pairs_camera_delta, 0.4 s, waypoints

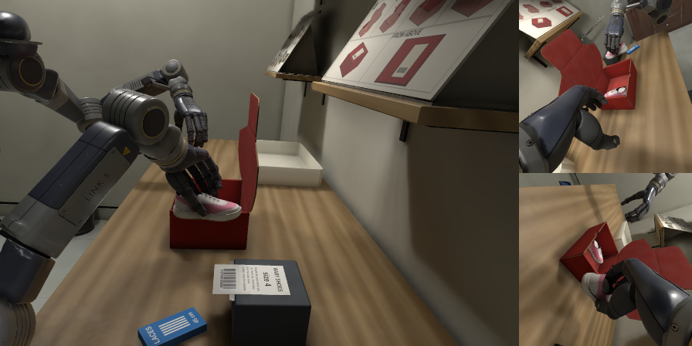R -112 59 655, 41 83 37, -12 -36 93, 31, tips 15 23 124, 21 69 125, 5 68 125, -12 63 122, -28 65 109. L -214 -88 986, -5 99 11, -61 -12 78, 69, tips 15 -5 124, 21 -89 126, 4 -89 125, -12 -89 122, -27 -88 110. Base. Camera 1193, 9 -95 -30

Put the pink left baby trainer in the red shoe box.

R: position x=-4 y=-25 z=+106 rotation rx=-2.5 ry=-0.7 rz=-0.8 grip=-15 thumb thumb_x=+1 thumb_y=+13 thumb_z=-3 index index_x=+0 index_y=-8 index_z=-2 middle middle_x=+0 middle_y=-4 middle_z=-1 ring ring_x=+0 ring_y=-1 ring_z=+0 little little_x=+0 little_y=+1 little_z=+0 | L: position x=+0 y=+0 z=+0 grip=+1 thumb thumb_x=+0 thumb_y=-1 thumb_z=+0 index index_x=+0 index_y=+0 index_z=+0 middle middle_x=+0 middle_y=-1 middle_z=+0 ring ring_x=+0 ring_y=+0 ring_z=+0 little little_x=-1 little_y=-4 little_z=-1 | base forward=+0 left=+0 turn_left=+0.0
